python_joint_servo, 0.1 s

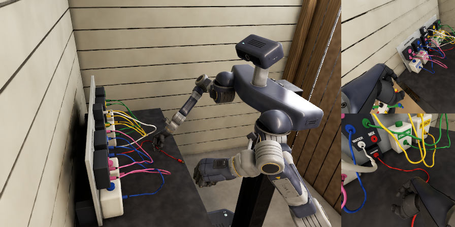R joints 89 75 -131 106 20 -26 132, 431 -304 63, 33 61 -72, 62 -71 -32, 12, tips 15 27 125, 15 66 125, 7 43 74, -9 41 66, -21 39 60. L joints 82 76 -38 100 103 -95 -5, 406 343 441, 12 -25 -96, -88 43 -22, 12, tips 15 -28 124, 16 -66 125, 6 -44 75, -10 -40 66, -21 -39 59. Torso joints 660. Base. Camera 659 848 1014, -23 -83 -51, -97 25 2
right.servo_j([1.552, 1.309, -2.292, 1.843, 0.343, -0.454, 2.303])
right.gripper.move(0.012)
right.move_thumb(0.015, 0.027, 0.125)
right.move_index(0.015, 0.066, 0.125)
right.move_middle(0.007, 0.043, 0.074)
right.move_ring(-0.009, 0.041, 0.066)
right.move_little(-0.021, 0.039, 0.060)
left.servo_j([1.423, 1.331, -0.669, 1.739, 1.794, -1.665, -0.091])
left.gripper.move(0.012)
left.move_thumb(0.015, -0.028, 0.124)
left.move_index(0.016, -0.066, 0.125)
left.move_middle(0.006, -0.044, 0.075)
left.move_ring(-0.010, -0.040, 0.066)
left.move_little(-0.021, -0.039, 0.059)
torso.move(0.660)
base.move(0.000, 0.000, 0.000)

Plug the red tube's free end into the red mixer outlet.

right.servo_j([1.579, 1.330, -2.330, 1.838, 0.277, -0.337, 2.225])
right.gripper.move(0.013)
right.move_index(0.015, 0.066, 0.126)
right.move_middle(0.006, 0.043, 0.073)
right.move_little(-0.021, 0.039, 0.061)
left.move_index(0.015, -0.066, 0.125)
